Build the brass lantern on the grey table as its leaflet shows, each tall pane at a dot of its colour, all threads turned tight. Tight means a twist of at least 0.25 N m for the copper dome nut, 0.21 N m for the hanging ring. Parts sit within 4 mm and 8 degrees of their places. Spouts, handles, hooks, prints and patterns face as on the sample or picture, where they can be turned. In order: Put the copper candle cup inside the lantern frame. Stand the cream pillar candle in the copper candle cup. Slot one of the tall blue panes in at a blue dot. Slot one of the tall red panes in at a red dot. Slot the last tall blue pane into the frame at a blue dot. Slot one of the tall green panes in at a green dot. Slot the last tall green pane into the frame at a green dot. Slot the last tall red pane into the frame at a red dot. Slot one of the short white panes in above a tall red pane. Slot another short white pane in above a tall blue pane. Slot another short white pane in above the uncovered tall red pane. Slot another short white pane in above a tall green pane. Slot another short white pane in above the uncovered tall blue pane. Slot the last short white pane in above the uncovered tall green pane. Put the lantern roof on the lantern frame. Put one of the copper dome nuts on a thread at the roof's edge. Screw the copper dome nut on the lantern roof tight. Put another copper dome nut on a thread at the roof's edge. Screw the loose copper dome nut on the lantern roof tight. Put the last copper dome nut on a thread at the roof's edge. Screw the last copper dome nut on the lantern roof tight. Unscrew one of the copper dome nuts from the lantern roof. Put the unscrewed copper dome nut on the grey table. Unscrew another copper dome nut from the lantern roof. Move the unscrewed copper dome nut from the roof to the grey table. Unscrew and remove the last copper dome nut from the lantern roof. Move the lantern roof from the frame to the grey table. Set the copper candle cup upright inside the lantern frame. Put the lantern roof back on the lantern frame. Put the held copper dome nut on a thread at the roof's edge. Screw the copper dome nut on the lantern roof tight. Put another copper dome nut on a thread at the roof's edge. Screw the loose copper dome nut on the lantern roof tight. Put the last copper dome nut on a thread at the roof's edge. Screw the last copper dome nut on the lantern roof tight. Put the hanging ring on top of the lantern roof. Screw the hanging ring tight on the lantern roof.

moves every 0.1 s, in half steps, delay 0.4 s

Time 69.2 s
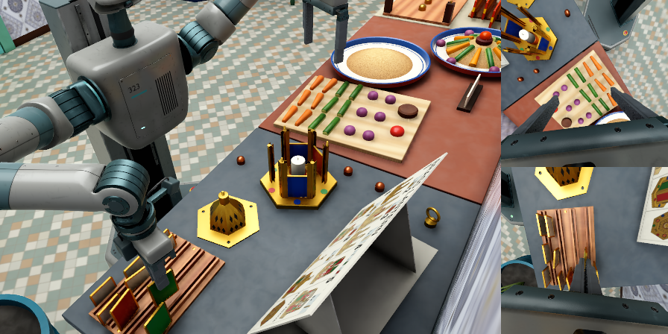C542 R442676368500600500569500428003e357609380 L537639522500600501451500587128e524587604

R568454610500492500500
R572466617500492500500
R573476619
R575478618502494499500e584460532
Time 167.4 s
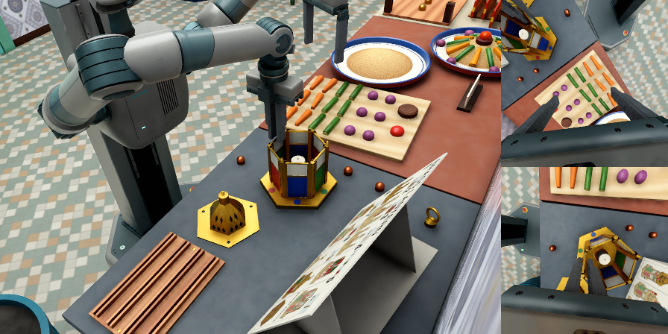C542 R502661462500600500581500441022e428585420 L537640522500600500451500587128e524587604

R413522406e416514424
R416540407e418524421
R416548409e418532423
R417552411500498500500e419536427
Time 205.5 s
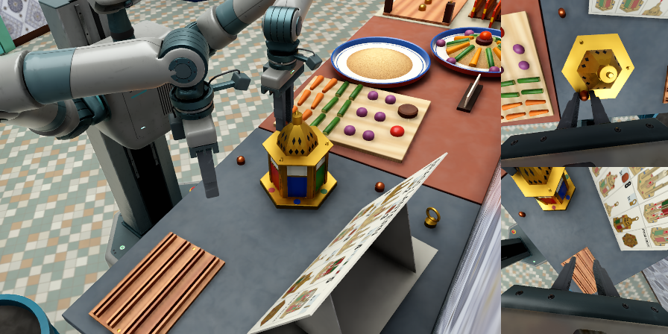C542 R469640396500600500524500403042e385581398 L508662470499600500435500424023e531590551

L500500500498632501504
L498500501498556501500
L498498501498466501510e496492501
L498498501500394500505
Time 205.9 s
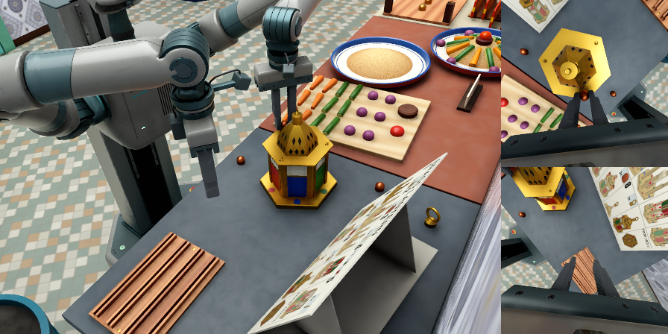C542 R470640396500600500524500403042e385581398 L508662470500600501401500486023e534596550

L498498501500364500500
L498498501500356500500e475456507
L498498501500354500500
L501498502500352500500
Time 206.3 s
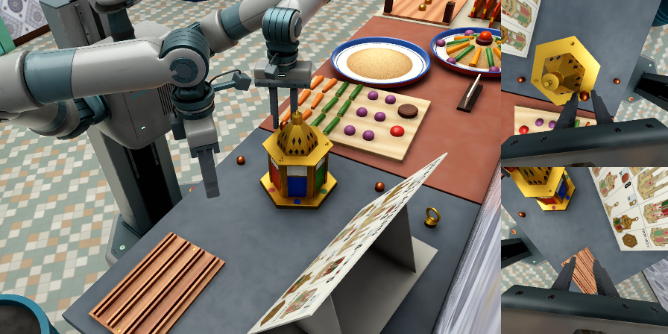C542 R470640396500600500524500403042e385581398 L508662470500600500401500510033e536600549

L499498502499368498500
L499498502499442498500
L499498502500530500488e505510496
L499498502500598500500
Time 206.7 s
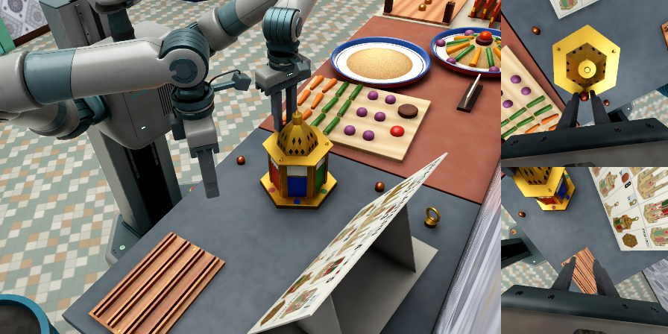C542 R469640396500600500524500403042e385581398 L508662469499600500432500427028e531590551

L500498500498628501500
L500498500498636501500
L500498500498638501500e526546489
L500498500498638501500
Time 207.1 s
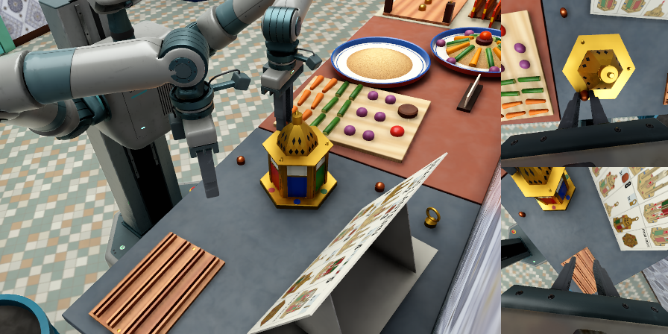C542 R469640396500600500524500403042e385581398 L508662470500600500444500417022e530588552

L500498500498630501500
L498498501499594502500
hold
L498498501
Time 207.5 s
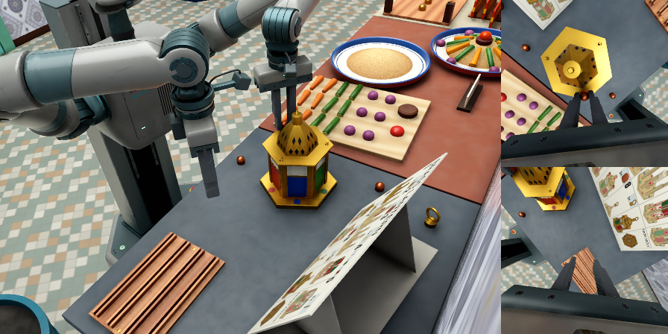C542 R470640396500600500524500403042e385581398 L508662470500600501402500479022e534595550

hold
hold
hold
L498498501500458500510
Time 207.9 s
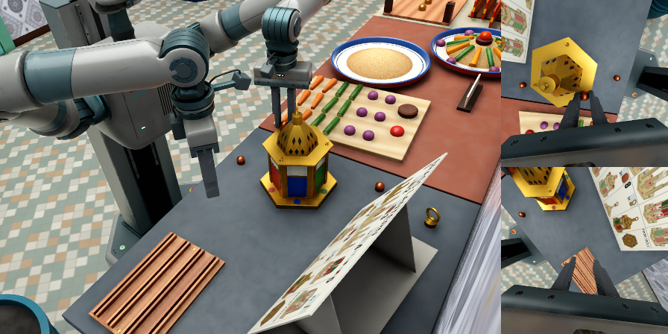C542 R470640396500600500524500403042e385581398 L508662470500600500404500528022e537600549

L498498501500414500506e487474504
L498498501500378500500
L498498501500366500500
L499498502500364500500e477458508
L499498502498364501500
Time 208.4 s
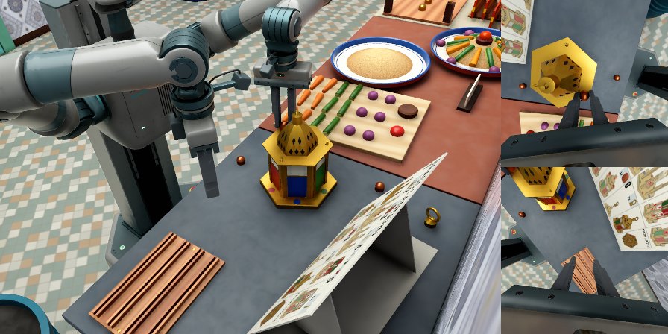C542 R470640396500600500524500403042e385581398 L508662470500600500402500519030e536599549

L499498502498364501500
L499498502500378500500
L501498502500452500500e489486499
L500498500500540500488
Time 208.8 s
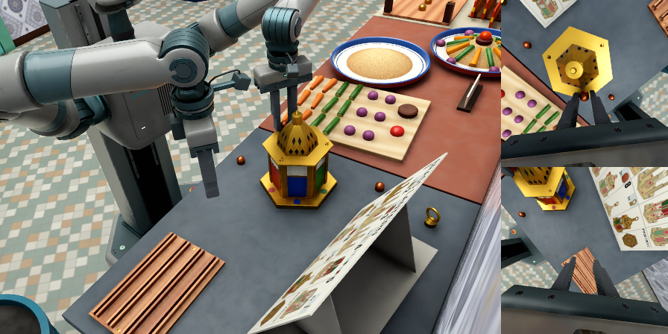C542 R469640396500600500524500403042e385581398 L508662469500600501410500456028e533594550

L498498501500608500500
L499500502500638500500e528546488
L499500502500646500500
L499500502500648500500
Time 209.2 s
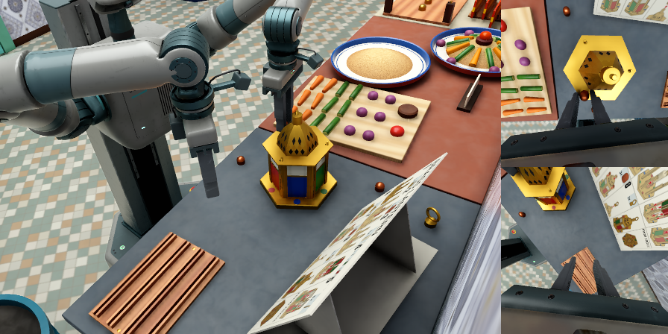C542 R469640396500600500524500403042e385581398 L508662470499600500457500410028e529588552

L499500502500648500500
L499498502500632500500e521544488
L498498501500554500500
L498498501500464500510
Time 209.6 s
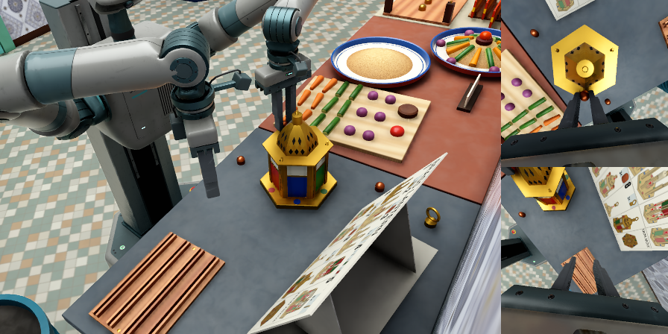C542 R470640396500600500524500403042e385581398 L508662470500600500406500466022e534596550

L498498501500392500505e485470506
L499498502500364500500
L499500502500356500500
L499498502500354500500e474454510
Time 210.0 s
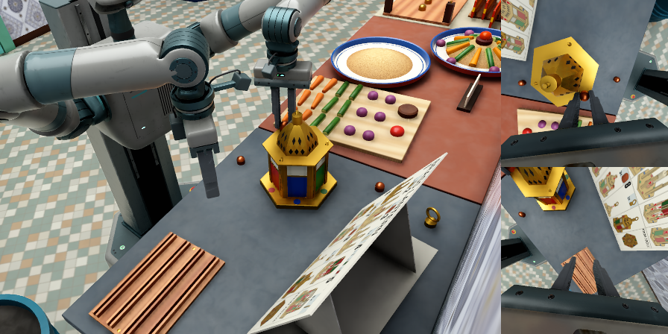C542 R470640396500600500524500403042e385581398 L508662470500600501403500526022e537600549

L501498502500354500500
L500498500499368498500
L498498501499446498500
L498498501500536500488
